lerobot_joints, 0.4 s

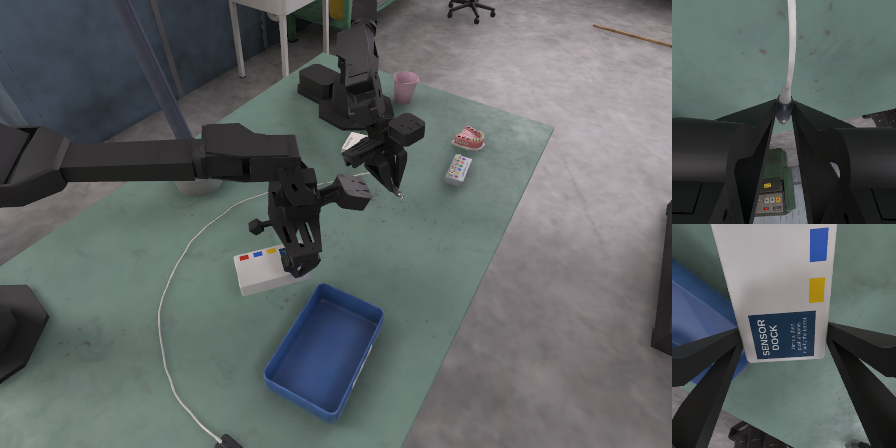R joints 54 36 59 0 85 -7, 368 -47 100, -1 0 -100, -87 49 1, 61. L joints 50 5 116 -32 44 58, 376 207 90, 49 0 -87, 20 97 11, 12. Camera 665 -290 608, -44 50 -75, 74 67 2
{"right_j1.pos": 53.7, "right_j2.pos": 36.5, "right_j3.pos": 59.3, "right_j4.pos": 0.4, "right_j5.pos": 84.7, "right_j6.pos": -6.7, "right_grip.pos": 93, "left_j1.pos": 50.3, "left_j2.pos": 4.6, "left_j3.pos": 116.4, "left_j4.pos": -32.2, "left_j5.pos": 44.2, "left_j6.pos": 57.6, "left_grip.pos": 18}

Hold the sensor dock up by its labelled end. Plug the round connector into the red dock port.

{"right_j1.pos": 49.8, "right_j2.pos": 34.7, "right_j3.pos": 61.8, "right_j4.pos": 0.8, "right_j5.pos": 84.4, "right_j6.pos": 11.9, "right_grip.pos": 85, "left_j1.pos": 51.8, "left_j2.pos": 8.2, "left_j3.pos": 109.8, "left_j4.pos": -19.5, "left_j5.pos": 42.2, "left_j6.pos": 28.8, "left_grip.pos": 3}
